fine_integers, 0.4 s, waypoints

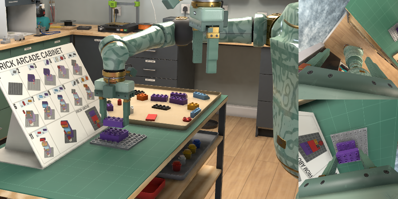R 611 -167 65, -1 0 -100, -86 51 1, 62. L 446 217 306, 0 0 -100, 0 -100 0, 110. Base. Camera 725 1259 499, -15 -96 -25, -99 15 1
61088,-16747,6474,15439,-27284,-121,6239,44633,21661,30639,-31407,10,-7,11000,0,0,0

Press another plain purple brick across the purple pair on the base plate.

62148,-15725,5523,14848,-27671,-113,5254,44616,21649,30643,-31415,10,0,11000,17,17,2
